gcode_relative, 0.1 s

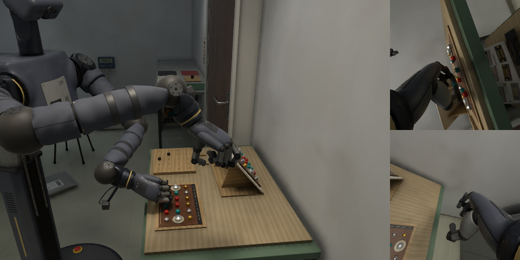R 701 -220 254, 0 0 -100, 100 0 0, 28, tips 16 17 107, 16 77 108, 6 43 74, -10 40 66, -21 39 59. L 527 -59 39, 50 73 -47, -82 57 0, 3, tips 18 -34 106, 18 -58 108, 7 -45 63, -10 -43 56, -22 -41 51. Base. Camera 782 -857 625, -19 90 -39, 98 21 1

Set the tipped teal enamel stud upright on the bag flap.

T1 G91 G1 X0.0 Y0.0 Z0.0 A0.0 B0.0 C0.0 S28.4
T2 G91 G1 X0.3 Y0.8 Z-3.3 A0.0 B0.0 C0.0 S0.0
